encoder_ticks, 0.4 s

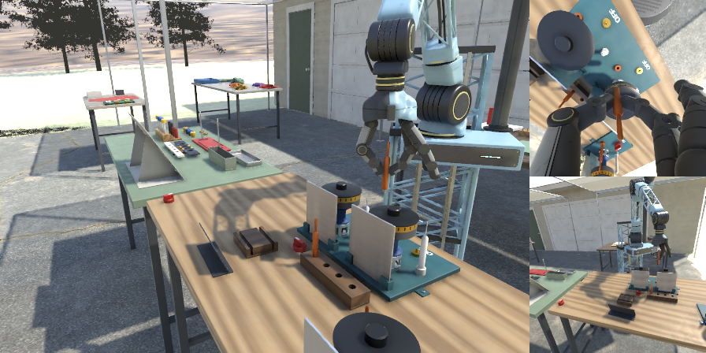R joints 37 17 23 115 -5 50 -108, 590 -145 1097, 0 5 -100, -13 99 5, 5, tips 0 -16 173, 30 94 176, 0 12 175, -30 98 176. Torso joints 533. Base. Camera 1430 -121 1362, -88 -34 -33, -36 93 -3
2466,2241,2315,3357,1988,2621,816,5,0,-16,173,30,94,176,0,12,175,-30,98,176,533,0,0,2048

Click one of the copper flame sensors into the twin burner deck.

2462,2296,2317,3422,1940,2516,741,0,0,20,151,30,94,176,0,-40,135,-30,98,176,533,0,0,2048
